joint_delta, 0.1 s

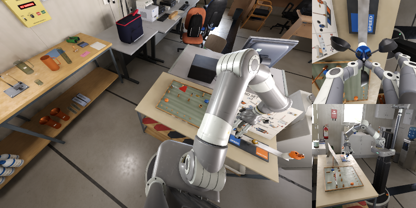R joints -2 51 -58 108 33 73 94, 439 -311 197, -4 13 -99, -96 27 8, 3, tips 0 -16 175, 30 95 176, 0 11 178, -30 103 174. Torso joints 870. Base. Camera 7 174 925, 52 14 -85, 25 -97 0

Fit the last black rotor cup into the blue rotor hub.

R490505499507511482502497t500518492i500501499m500472485r500505497 B500500500
